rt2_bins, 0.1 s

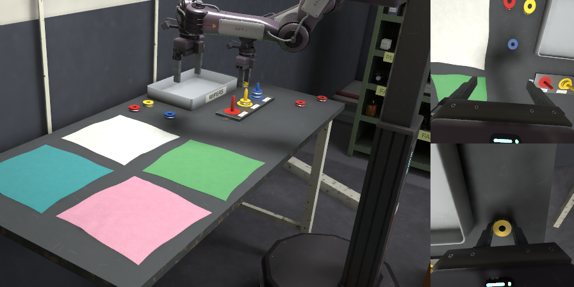R 572 -258 14, 0 0 -100, -1 -100 0, 39. L 523 266 185, 0 0 -100, 0 -100 0, 110. Base. Camera -303 1568 671, 43 -80 -43, -86 -51 8

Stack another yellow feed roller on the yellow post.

0 128 128 130 128 128 128 185 128 128 128 128 128 128 0 128 128 128
